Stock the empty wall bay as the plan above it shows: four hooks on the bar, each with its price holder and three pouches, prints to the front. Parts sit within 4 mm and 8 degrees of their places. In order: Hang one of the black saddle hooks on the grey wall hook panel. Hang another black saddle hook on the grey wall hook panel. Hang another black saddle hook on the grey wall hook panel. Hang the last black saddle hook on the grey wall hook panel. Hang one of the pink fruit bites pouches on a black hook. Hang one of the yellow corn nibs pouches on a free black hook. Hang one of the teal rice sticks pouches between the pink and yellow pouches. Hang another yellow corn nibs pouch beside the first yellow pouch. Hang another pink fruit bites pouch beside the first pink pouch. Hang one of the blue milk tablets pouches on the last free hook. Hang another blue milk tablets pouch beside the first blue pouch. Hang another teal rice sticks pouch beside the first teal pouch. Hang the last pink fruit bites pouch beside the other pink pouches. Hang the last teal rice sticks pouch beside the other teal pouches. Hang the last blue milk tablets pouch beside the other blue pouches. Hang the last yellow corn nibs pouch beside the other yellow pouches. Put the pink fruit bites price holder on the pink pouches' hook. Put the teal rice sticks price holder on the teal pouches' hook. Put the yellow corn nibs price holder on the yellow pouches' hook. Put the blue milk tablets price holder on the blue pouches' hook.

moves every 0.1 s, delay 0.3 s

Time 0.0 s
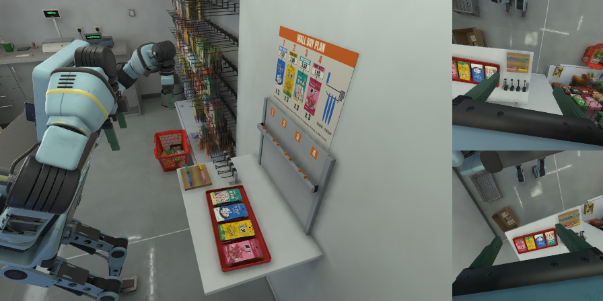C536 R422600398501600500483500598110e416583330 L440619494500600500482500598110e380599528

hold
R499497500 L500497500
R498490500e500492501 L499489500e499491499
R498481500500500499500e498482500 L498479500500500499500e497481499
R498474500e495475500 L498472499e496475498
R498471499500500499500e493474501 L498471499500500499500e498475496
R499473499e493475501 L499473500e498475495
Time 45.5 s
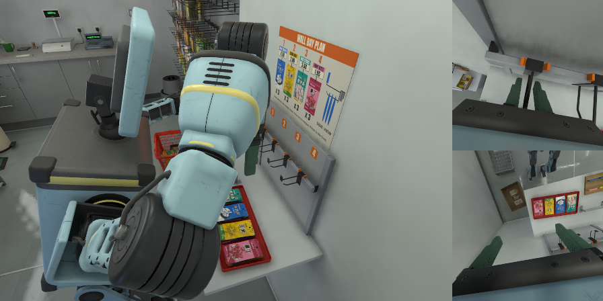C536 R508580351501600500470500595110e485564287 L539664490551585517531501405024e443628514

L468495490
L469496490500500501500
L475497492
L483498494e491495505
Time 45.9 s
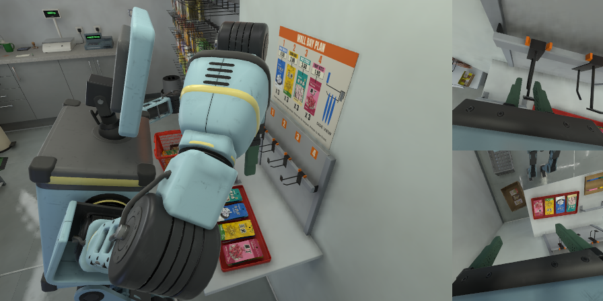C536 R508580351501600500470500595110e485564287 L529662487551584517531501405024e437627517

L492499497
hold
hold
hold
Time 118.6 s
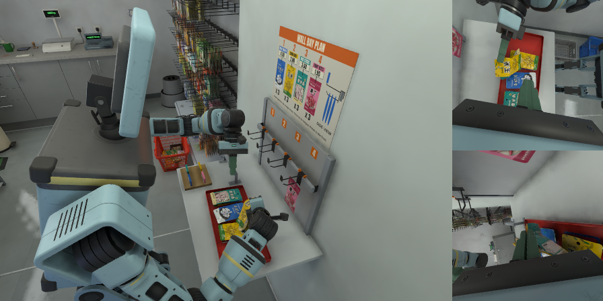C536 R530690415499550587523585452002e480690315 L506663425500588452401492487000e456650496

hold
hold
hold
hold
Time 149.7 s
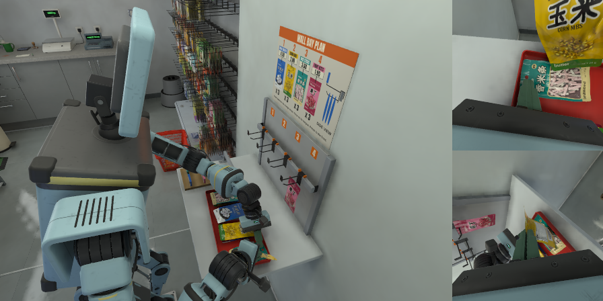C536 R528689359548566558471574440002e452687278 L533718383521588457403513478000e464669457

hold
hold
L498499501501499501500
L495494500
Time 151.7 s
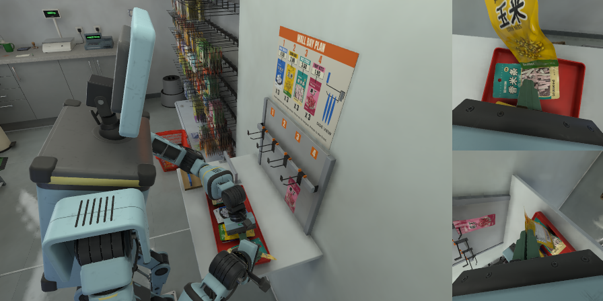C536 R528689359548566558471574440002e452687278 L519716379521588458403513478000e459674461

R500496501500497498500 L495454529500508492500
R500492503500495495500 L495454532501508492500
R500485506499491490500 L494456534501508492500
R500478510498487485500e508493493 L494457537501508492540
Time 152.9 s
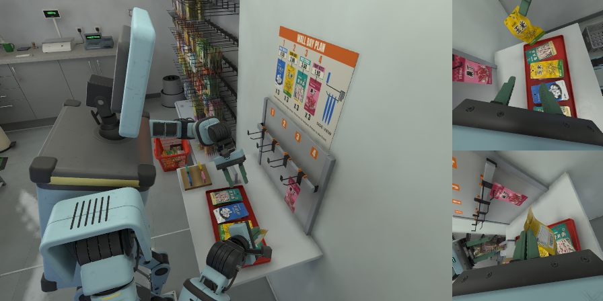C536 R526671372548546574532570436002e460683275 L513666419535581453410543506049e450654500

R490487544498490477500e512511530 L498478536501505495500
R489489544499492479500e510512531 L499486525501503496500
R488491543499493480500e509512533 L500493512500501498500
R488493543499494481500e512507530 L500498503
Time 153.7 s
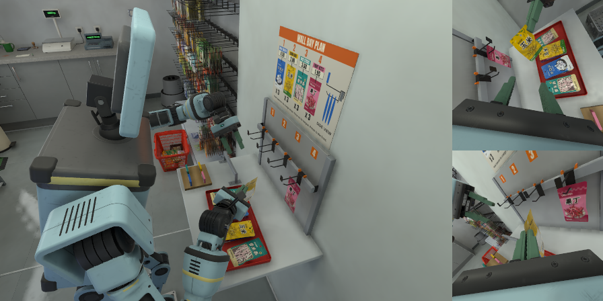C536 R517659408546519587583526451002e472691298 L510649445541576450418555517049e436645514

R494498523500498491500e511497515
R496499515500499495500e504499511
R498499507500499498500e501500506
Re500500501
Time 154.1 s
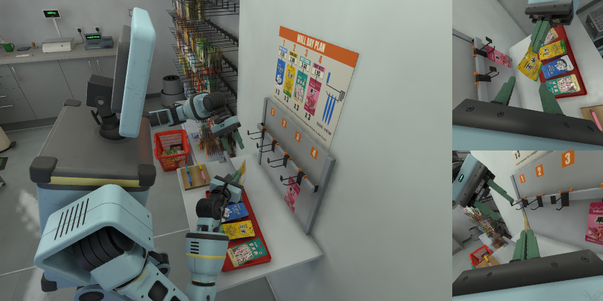C536 R512657424544510589589507455002e479690309 L510649445541576450418555517049e436645514

R500501499500500500500
hold
R500500500
hold
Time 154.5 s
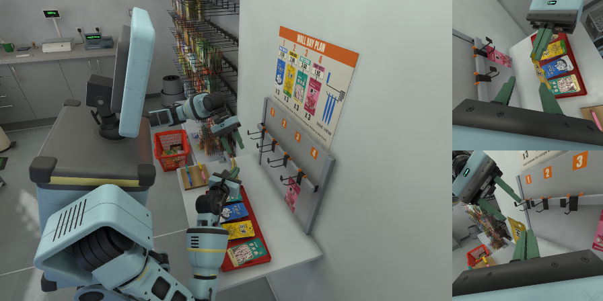C536 R511657429543507590590500457002e480689312 L510649445541576450418555517049e436645514

hold
hold
hold
hold
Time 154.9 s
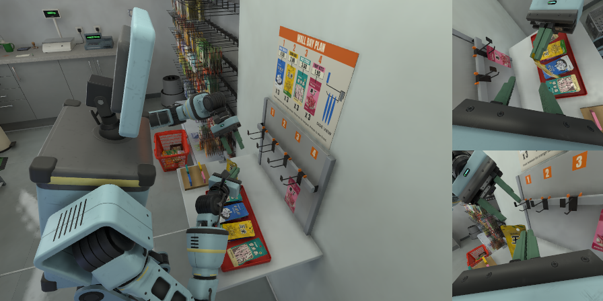C536 R511657429543507590590500456002e480690312 L510649445541576450418555517049e436645514

hold
hold
hold
hold
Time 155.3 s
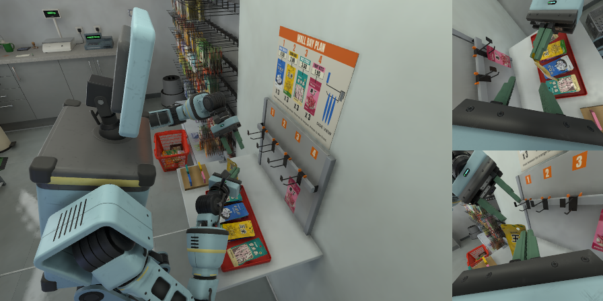C536 R511657429543507590590500456002e480690312 L510649445541576450418555517049e436645514

Le499495502
Le496485507
Le494477510
Le493475510
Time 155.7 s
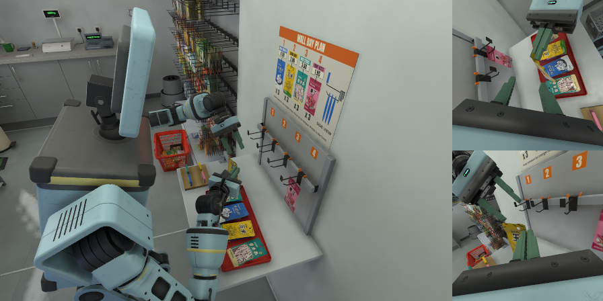C536 R511657429543507590590500456002e480690312 L510649445541576450418555517049e436645514

Le493474509
Le494474508
L500500501e494475506
Le494476505
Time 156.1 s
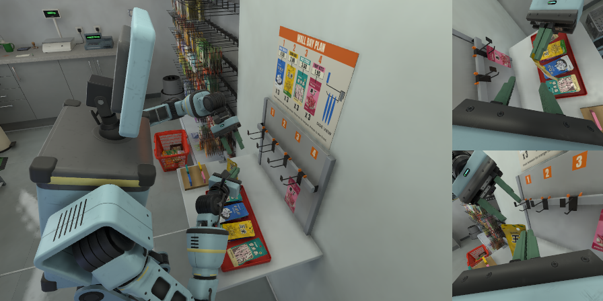C536 R511657429543507590590500456002e480690312 L510649445541577450418555517049e434636518

Le495476504
Le496478503
Le496477502
Le496477501
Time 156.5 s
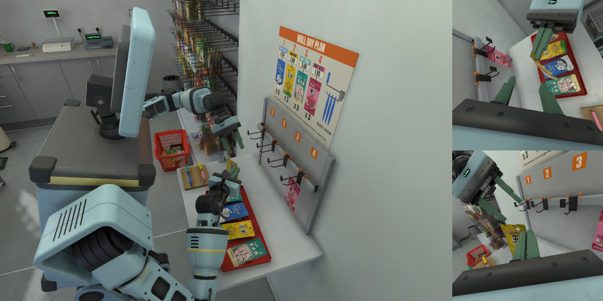C536 R511657429543507590590500456002e480689312 L510649445541576450418555517049e431625521

Le497479500
Le497477499
L500500501e497476498
Le498478497
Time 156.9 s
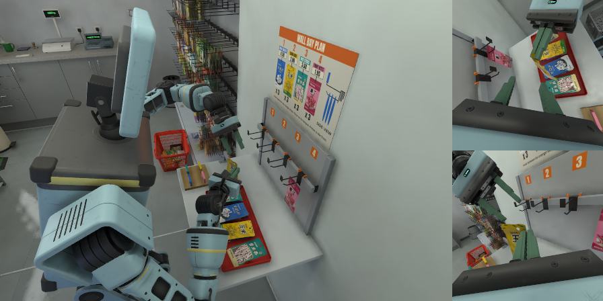C536 R511657429543507590590500456002e480690312 L510649445541576450418555517049e429616522

Le497477497
L500500500500499501500e498477496
L499500499501495503500
L498501499500490506500
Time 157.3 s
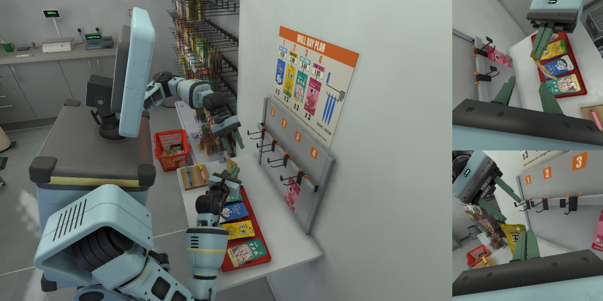C536 R511657429543507590590500456002e480689312 L510649445541576450418555517049e428606521

L496501498500484511500
L494500497500479514500
L493501496500476516500e511479487
L493501496500475517500e512477485
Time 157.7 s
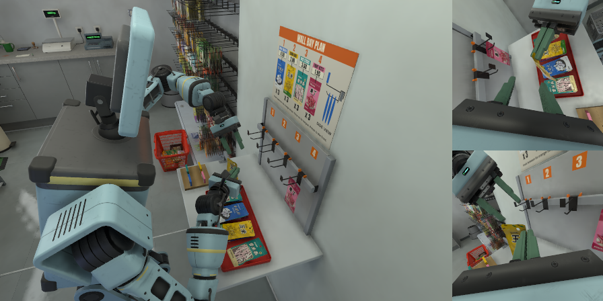C536 R511657429544507590590500456002e480689312 L510649445541578453415551511049e428599519

L493500496500474517500e512479485
L493500497500475516500e512481484
L494501497500478514500
L495500496499482512500e508482485
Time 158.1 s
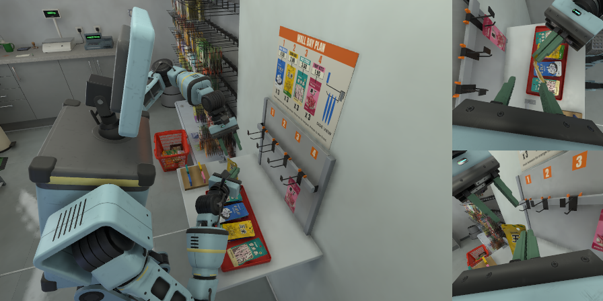C536 R511657429544507590590500456002e480689312 L507649443535587466407530480049e432590514

L494502496499484512500e504466476
L496506496500485510500e503453464
L499511496501487508500e505458461
L502518496500492505500e509478471
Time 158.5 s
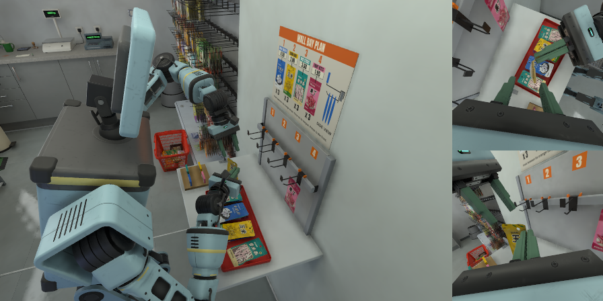C536 R511657429543507590590500456002e480690312 L505649442525594476414510450049e437583508

L504522496e512494483
L504519497e511499489
L502513497500500499460
L501507498500500500460
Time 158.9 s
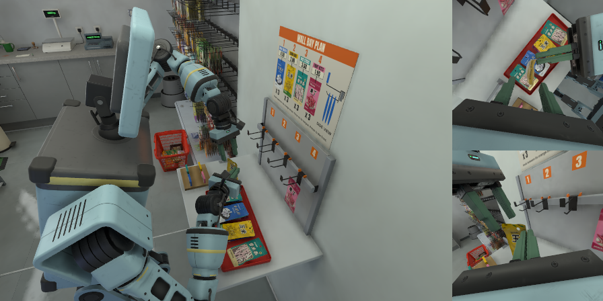C536 R511657429544507590590500456002e480690312 L504654440517596479424500435049e439567494

L500502499501500500461
hold
hold
hold
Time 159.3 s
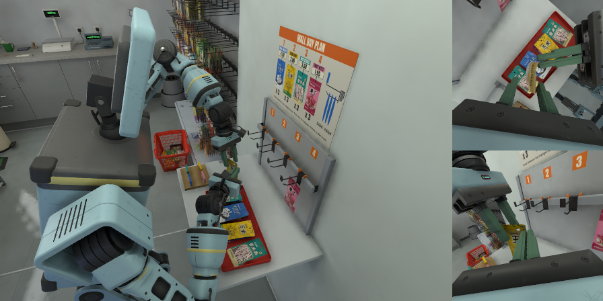C536 R511657429543507590590500456002e480690312 L505660439517596479424500435032e443567491

L500499500499501500495
hold
L500500500500500500500
hold
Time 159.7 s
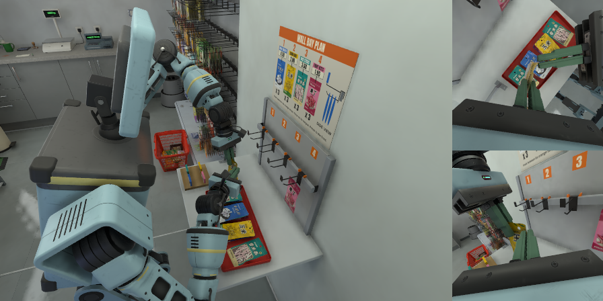C536 R511657429543507590590500456002e480690312 L505661439517596480424500435005e443567490

L500500500
hold
hold
hold
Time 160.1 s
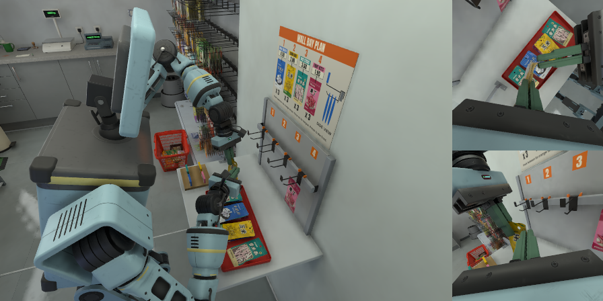C536 R511657429543507590590500456002e480690312 L505660439517596479424500435002e443567491

R500500500500500500528
R499500499 L500500501
R498499495 L502500505
R495500491 L503501510499499501500
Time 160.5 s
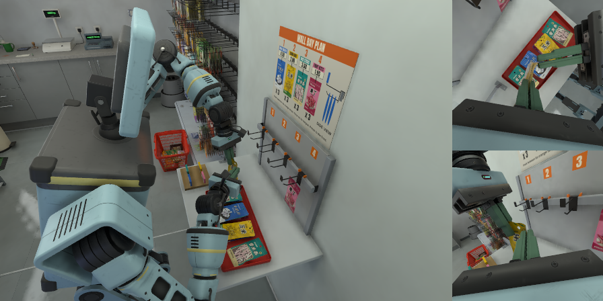C536 R511657429543507590590500456002e480690312 L505660439517596479424500435002e443567491

R490500490502500499500 L506502517499498502500
R485501493505501497500 L509504524499498503500
R484505510507501496500 L514506531499498504500e502525521
R486508530507501496500e477516527 L517507534499497505500
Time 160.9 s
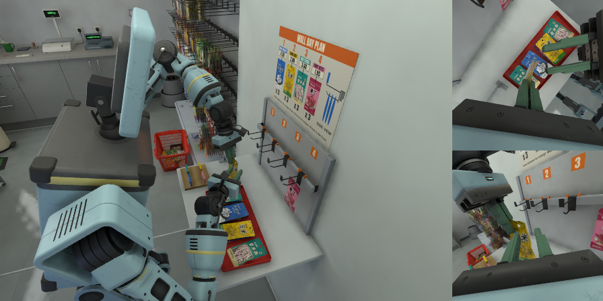C536 R510657428543507590590500456030e479690310 L505660440517596479424500435002e442568492

R491510543506500497500e484512538 L522508534499496505500
R493510547505500497500e484509543 L525508529499497505500e512524507
R495511546504500498500 L524508523499497504500e514527506
R495509545504500499500 L522505519499497503500
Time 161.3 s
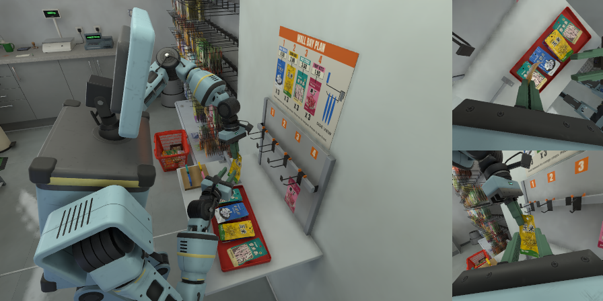C536 R504659431545497589589500455030e470695313 L511663453512597478427493432002e443577500

R496507536503500499500 L517503513500498502500
R497505524 L512503506500499502500
R500503511 L506501501
R500501503
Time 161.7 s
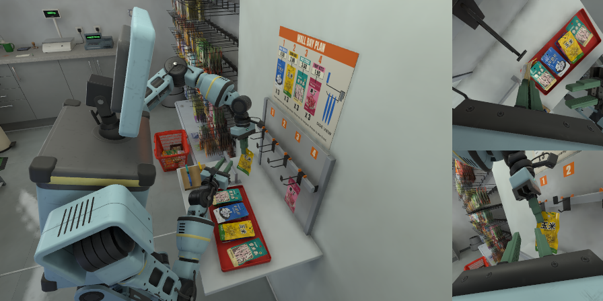C536 R501662451545489589589500455030e462698332 L521666464507597476431488429002e449587502

hold
hold
hold
hold
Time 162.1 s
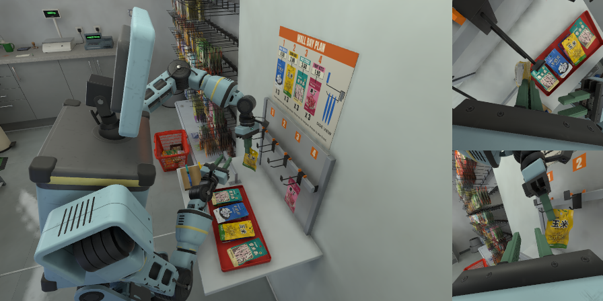C536 R501664458545488589589500455030e460698338 L524667466505597477432486428002e451589500

hold
hold
L502498499499504500500
L504495498498509500500
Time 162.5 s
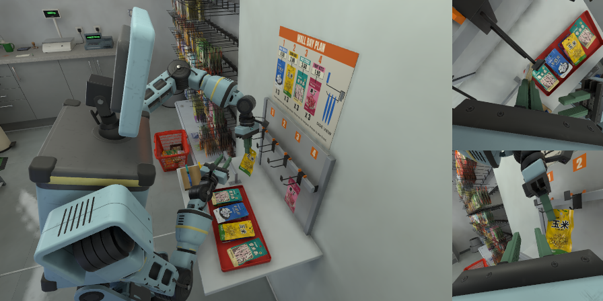C536 R500664458545488589589500455030e460698338 L524667466505597477432486428002e451589500

L506493496498516499500e506513500
L508491495497520499500e509517499
L507493497497517499500e509512497
L505494497498512499500
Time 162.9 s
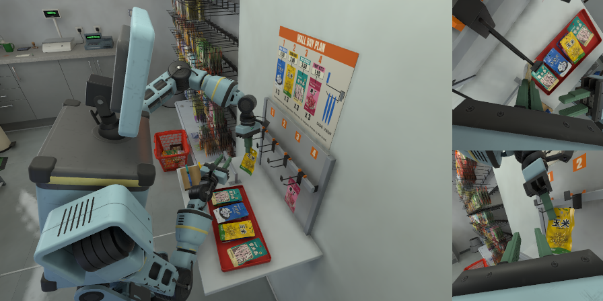C536 R500664458545488589589500455030e460698338 L525666465504597475427485433002e452590500

L501499498499507500500
hold
hold
hold
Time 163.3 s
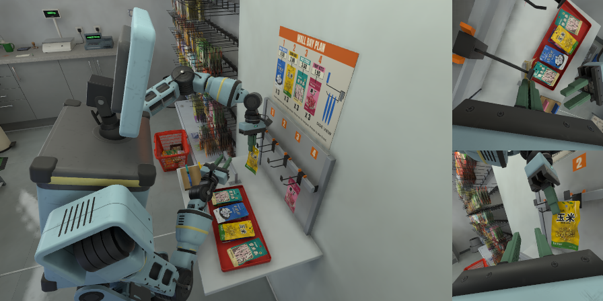C536 R501664458545488589589500455030e460699338 L528663464499596471413484453002e455595499

hold
hold
hold
hold
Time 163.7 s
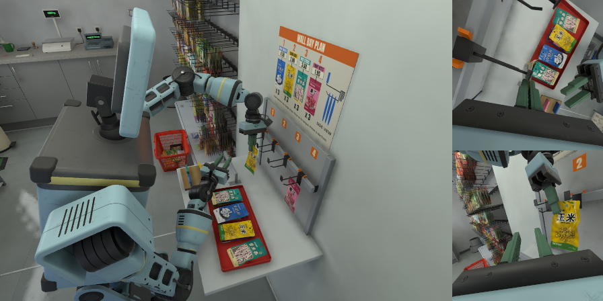C536 R501664458545488589589500455030e460699338 L528662464498596470412484455002e455595499

hold
hold
hold
hold
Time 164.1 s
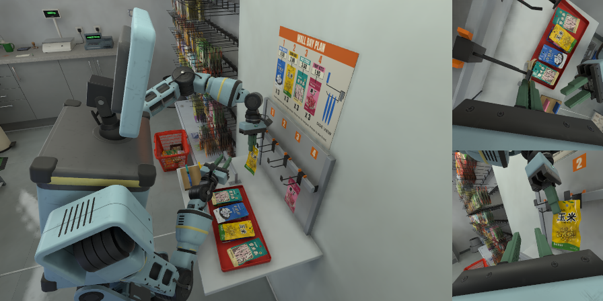C536 R501664458545488589589500455030e460699338 L528662464498596470412484455002e455595499

hold
hold
hold
hold
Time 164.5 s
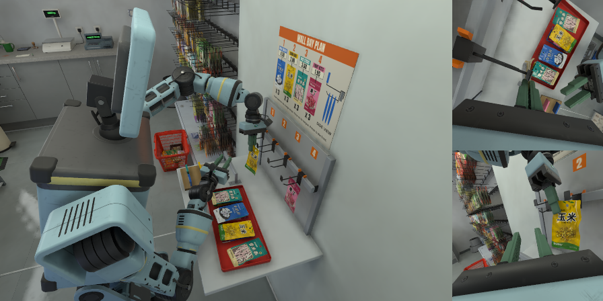C536 R501664458545488589589500455030e460699338 L528662464498596470412484455002e455595499

hold
hold
hold
hold
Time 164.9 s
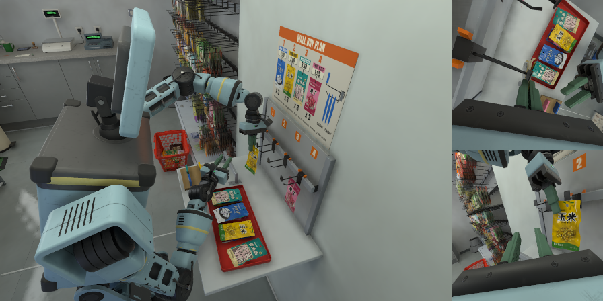C536 R501664458545488589589500455030e460699338 L528662464498596470412484455002e455595499

hold
L502501501
L505502502
L507502502
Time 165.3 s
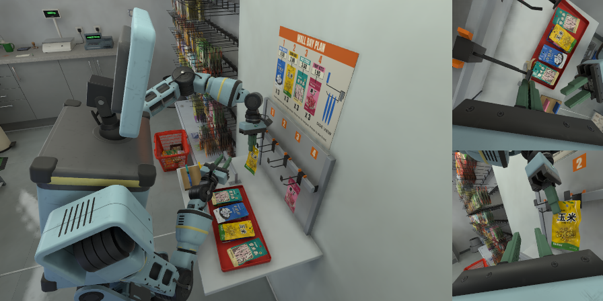C536 R501664458545488589589500455030e460699338 L528662464498596470412484455002e455595499

L509502502
L508503503
L506503503
L506502502
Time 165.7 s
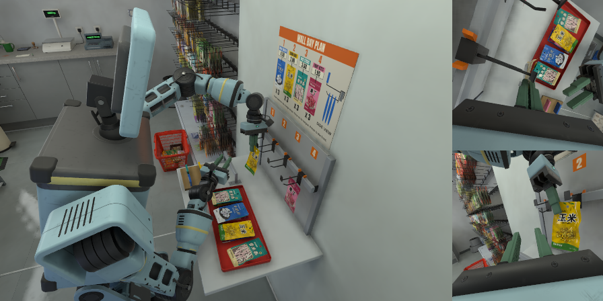C536 R501664458545488589589500455030e460699338 L530663464498596470412484455002e457596498

L505502502
L505504502
L504504502
L503503501
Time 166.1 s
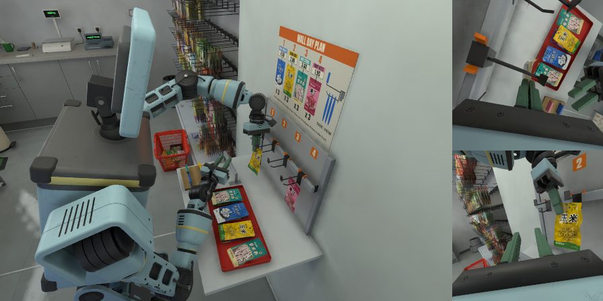C536 R501664458545488589589500455030e460699338 L532664465498595470412484455002e459598496

L503502500
L502501500
hold
hold
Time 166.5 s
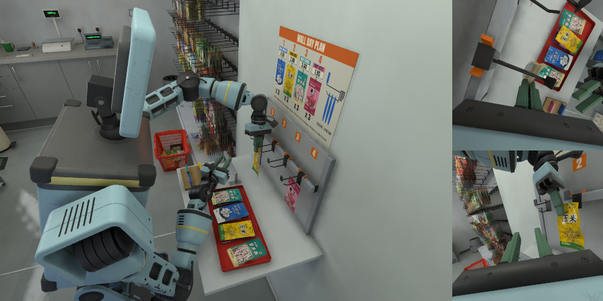C536 R501664458545488589589500455030e460699338 L534666466498595470412484455002e460600495

hold
hold
hold
hold
